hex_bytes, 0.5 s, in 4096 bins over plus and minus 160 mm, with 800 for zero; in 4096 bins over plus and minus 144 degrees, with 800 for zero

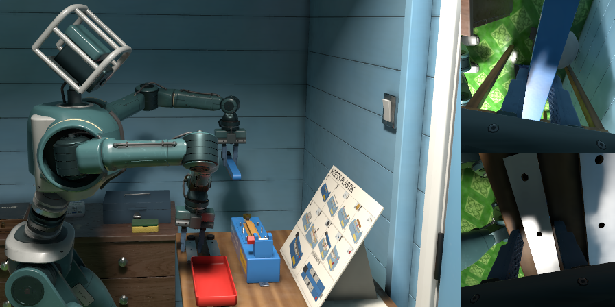R -106 661 1743, -11 99 4, 99 10 12, 39. L 5 505 2187, 0 100 -1, 99 0 12, 25. Base. Camera 1477, 0 21 98, 100 -2 0

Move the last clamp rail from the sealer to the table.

7FB80374A7FF7FE801C39800800800800800800FFA800800800
